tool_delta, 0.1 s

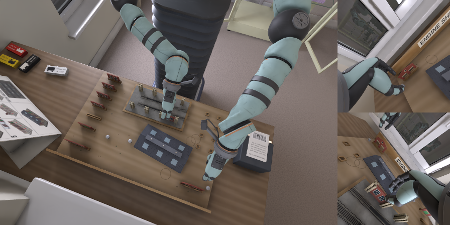R 24 659 281, -6 100 -7, -29 -8 -95, 19, tips 13 23 104, 18 56 105, 3 55 105. L 150 610 63, 0 100 0, 33 0 94, 20, tips 13 -17 104, 13 -62 106, 6 -36 62. Base. Camera 758, 4 92 40, 100 -4 0

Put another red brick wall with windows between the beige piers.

R470504497500500500503t499498500i499501500m500501500 L500500500500500500501t500500500i500500500m500500499 B500500500
